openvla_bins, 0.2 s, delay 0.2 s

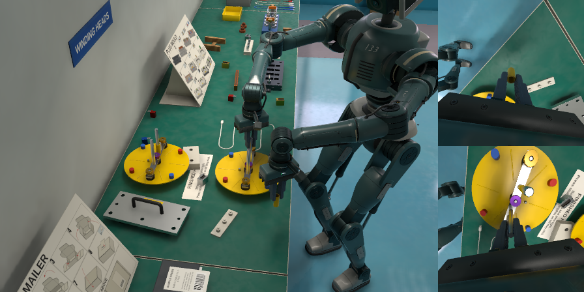R 112 -9 1656, 0 80 60, -92 24 -31, 11. L 178 151 1439, 0 80 60, -92 24 -31, 16. Base. Camera 1135, 0 -80 -60

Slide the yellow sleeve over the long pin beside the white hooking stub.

128 128 128 128 128 130 49 128 128 128 128 128 128 30 128 128 128
